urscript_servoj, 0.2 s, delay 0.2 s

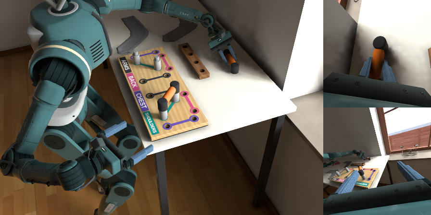R joints -36 29 65 122 129 -76 123, 285 -390 255, 71 70 -10, 69 -72 -5, 110. L joints 60 45 -70 66 -88 44 -76, 641 275 33, 49 -41 -77, -87 -19 -45, 30. Torso joints 387. Base. Camera 426 -1032 983, -7 72 -69, 100 4 -6
servoj([-0.6297, 0.5120, 1.1299, 2.1343, 2.2466, -1.3348, 2.1466]) # right
rq_move(0) # right
servoj([1.0501, 0.7913, -1.2234, 1.1487, -1.5360, 0.7662, -1.3331]) # left
rq_move(185) # left
set_torso([0.387])
set_base([0.000, 0.000, 0.0000])

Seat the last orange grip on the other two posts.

servoj([1.1580, 0.8523, -1.2107, 1.2577, -1.5583, 0.8805, -1.2249]) # left
rq_move(253) # left
